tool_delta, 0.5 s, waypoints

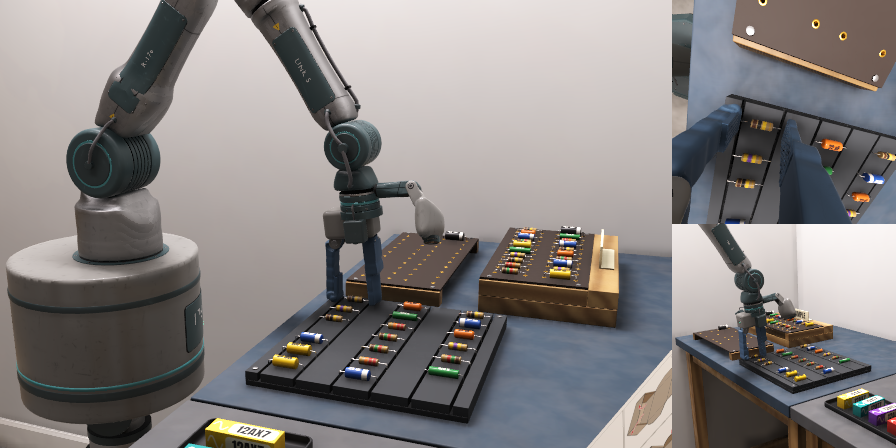R 55 380 1098, 11 99 -4, 93 -12 -36, 52. Camera 394, 0 23 97, 100 1 0

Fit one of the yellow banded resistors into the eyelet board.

R500499502498500500491
